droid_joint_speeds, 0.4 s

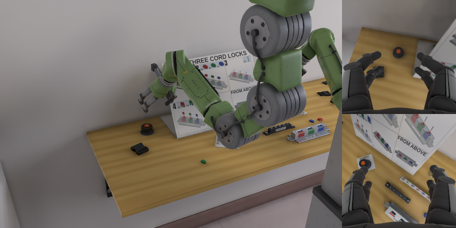R joints 6 6 -2 122 69 -124 96, 522 -135 188, 43 39 -81, 67 -74 0, 126, tips 18 -74 147, 18 74 147, -18 74 147, -18 -74 147. L joints 14 -10 39 86 28 -94 118, 586 327 166, 57 14 -81, 25 -97 0, 75, tips 18 45 147, 18 -46 147, -18 -45 146, -18 45 146. Torso joints 767. Base. Camera -571 665 801, 82 -28 -50, -33 -94 -1

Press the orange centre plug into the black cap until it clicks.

done
